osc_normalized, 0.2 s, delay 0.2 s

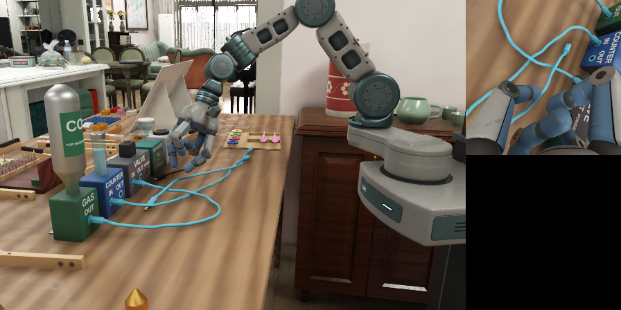R 598 -146 64, 40 34 -85, 81 -57 15, 19, tips 0 -18 158, 21 0 125, 0 20 157, 23 0 99. Base. Camera 616 820 380, -14 -95 -29, -99 15 0

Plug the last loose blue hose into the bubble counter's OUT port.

[0.091, 0.153, -0.011, -0.021, -0.007, -0.026, 0.77, 0.000, 0.000, 0.000, 0.000, 0.000, 0.000, 0.000, 0.000, 0.000, 0.000, 0.000, 0.000, 0.000, 0.000, 0.000]
